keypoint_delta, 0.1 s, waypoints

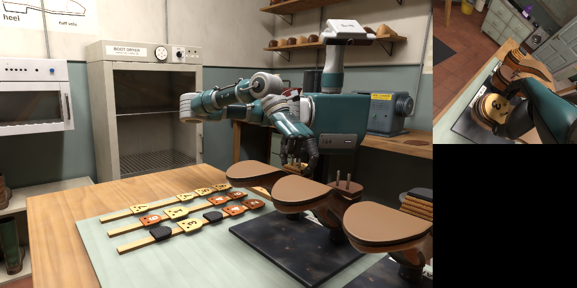R 207 214 682, 0 100 -1, 58 -1 -81, 58, tips 15 10 124, 24 83 125, 6 83 125, -10 43 56, -22 41 51. Base. Camera 1208, 0 23 97, 100 -1 0

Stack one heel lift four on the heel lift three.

R500500500497501504503501497t500499500i500500500m500502500r500499504l500498505 B500500500
